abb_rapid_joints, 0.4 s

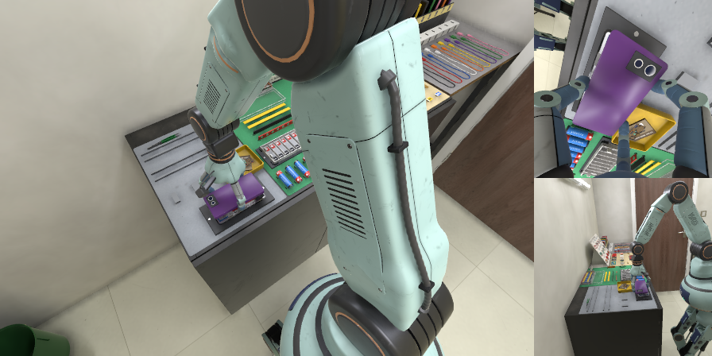R joints -5 20 122 -2 32 9, 395 35 48, 0 -1 -100, 100 -4 0, 91, tips 0 -59 147, 43 27 147, -43 27 147. Torso joints 304. Camera 29 169 643, 47 -33 -82, -57 -82 0
MoveAbsJ [-5.3,19.8,122.2,-1.8,32.4,8.8], vmax, fine, tool0;
g_MoveTo 90.9;
Set_thumb [0.0,-58.5,146.8];
Set_index [43.1,26.8,146.6];
Set_middle [-43.4,27.0,146.8];
Set_torso [303.9];

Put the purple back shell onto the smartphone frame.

MoveAbsJ [-5.3,19.5,123.6,-2.0,32.0,5.1], vmax, fine, tool0;
g_MoveTo 75.9;
Set_thumb [0.0,-50.3,146.8];
Set_index [40.8,23.1,146.6];
Set_middle [-40.1,23.2,146.7];
